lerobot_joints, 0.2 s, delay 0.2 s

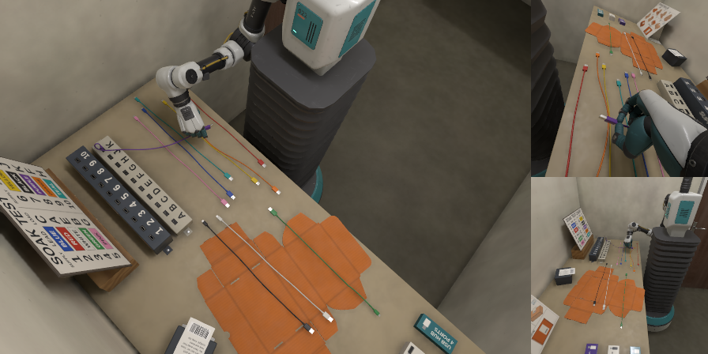R joints -2 10 113 50 -99 -45, 326 -151 879, -22 11 -97, 43 90 0, 0, tips 17 38 106, 20 52 108, 7 45 65, -10 42 58, -22 41 52. Torso joints 458. Base. Camera 755 381 2041, -36 -20 -91, -68 73 11
{"j1.pos": -2.4, "j2.pos": 10.1, "j3.pos": 113.1, "j4.pos": 49.7, "j5.pos": -98.5, "j6.pos": -45.4, "grip.pos": 0, "thumb_x.pos": 17.2, "thumb_y.pos": 37.9, "thumb_z.pos": 106.5, "index_x.pos": 19.8, "index_y.pos": 51.5, "index_z.pos": 108.1, "middle_x.pos": 6.6, "middle_y.pos": 44.6, "middle_z.pos": 64.7, "ring_x.pos": -10.4, "ring_y.pos": 42.3, "ring_z.pos": 57.6, "little_x.pos": -22.0, "little_y.pos": 41.5, "little_z.pos": 52.4, "t1.pos": 458.1, "forward.pos": 0.0, "left.pos": 0.0, "turn_left.pos": 0.0}

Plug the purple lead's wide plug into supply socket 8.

{"j1.pos": -8.2, "j2.pos": 12.9, "j3.pos": 114.2, "j4.pos": 58.0, "j5.pos": -87.9, "j6.pos": -55.1, "grip.pos": 0, "thumb_x.pos": 18.3, "thumb_y.pos": 45.0, "thumb_z.pos": 102.5, "index_x.pos": 20.0, "index_y.pos": 44.5, "index_z.pos": 104.1, "middle_x.pos": 6.6, "middle_y.pos": 44.6, "middle_z.pos": 63.9, "ring_x.pos": -10.4, "ring_y.pos": 42.3, "ring_z.pos": 56.7, "little_x.pos": -21.0, "little_y.pos": 41.5, "little_z.pos": 51.5, "t1.pos": 458.1, "forward.pos": 0.0, "left.pos": 0.0, "turn_left.pos": 0.0}
